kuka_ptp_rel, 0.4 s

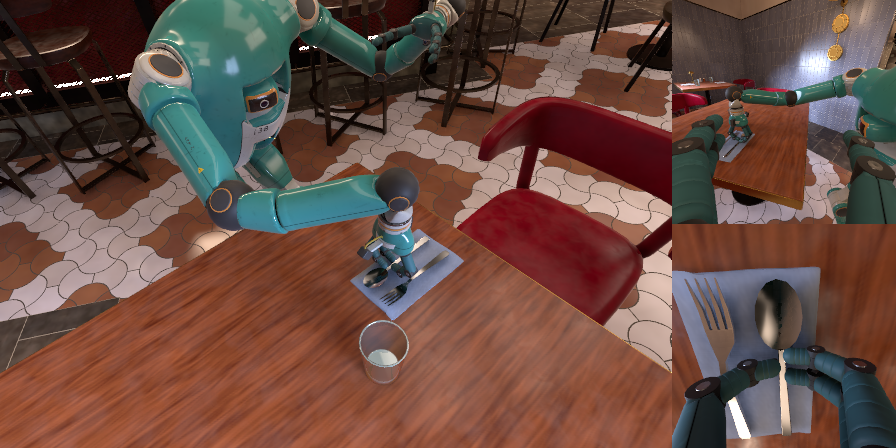R joints 84 42 -34 68 -118 102 49, 623 -206 7, -3 5 -100, -96 28 4, 2, tips 0 -12 129, 12 7 131, -12 8 131. L joints 53 43 19 107 -55 88 -132, 447 173 291, -7 -99 -7, -100 7 -1, 126, tips 0 75 145, 12 -74 147, -12 -74 147. Torso joints 367. Camera 819 -637 659, -41 54 -74, 83 55 -7

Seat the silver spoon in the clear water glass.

R: PTP_REL {A1 0.10, A2 1.70, A3 0.63, A4 4.85, A5 -0.04, A6 1.21, A7 3.00}
R: GRIP(0.0)
R: SET_thumb({thumb_x 0.0, thumb_y 2.6, thumb_z -1.5})
R: SET_middle({middle_x 0.0, middle_y -1.5, middle_z -1.3})
L: PTP_REL {A1 -0.02, A2 0.01, A3 0.03, A4 0.07, A5 0.02, A6 -0.02, A7 0.03}
